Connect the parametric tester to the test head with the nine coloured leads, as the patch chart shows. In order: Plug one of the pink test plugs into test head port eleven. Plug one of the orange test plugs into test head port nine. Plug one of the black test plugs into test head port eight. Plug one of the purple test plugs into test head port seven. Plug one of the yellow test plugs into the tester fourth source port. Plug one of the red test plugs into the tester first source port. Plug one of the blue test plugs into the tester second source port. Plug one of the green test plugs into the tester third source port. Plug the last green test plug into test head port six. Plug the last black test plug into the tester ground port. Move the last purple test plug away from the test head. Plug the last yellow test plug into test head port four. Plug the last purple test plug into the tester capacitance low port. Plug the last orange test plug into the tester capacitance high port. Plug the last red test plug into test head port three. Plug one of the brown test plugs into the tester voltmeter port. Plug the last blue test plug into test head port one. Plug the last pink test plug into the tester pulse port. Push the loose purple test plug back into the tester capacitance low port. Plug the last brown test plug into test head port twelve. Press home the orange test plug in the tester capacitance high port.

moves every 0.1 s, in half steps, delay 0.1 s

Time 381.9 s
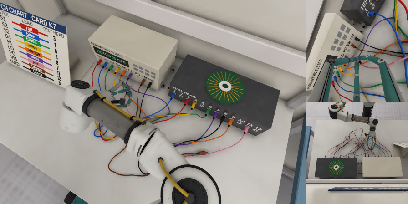C563 R471661344538564567469577444007t500493698i511505699m489505700e514591247

hold
hold
hold
hold
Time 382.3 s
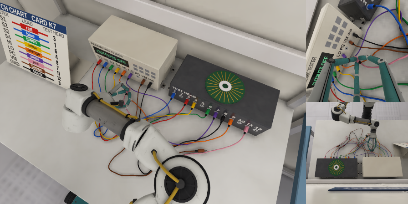C563 R470667346539563567469578445007t500493698i511505699m489505700e512594250

hold
R506496510495500503500t500508498i484493494m515492494
R513494524488500508500t500509497i483492493m516491493
R524490547481500510500m517491493
R531490562479500512500
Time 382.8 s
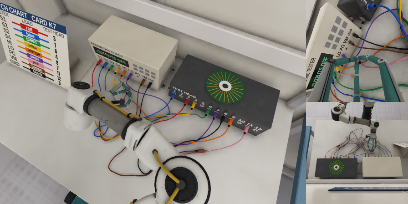C563 R471667347538565566468576444007t500494698i510505699m489505699e513594249

R530490564483498511500
R528494556
R522496540
R514496528
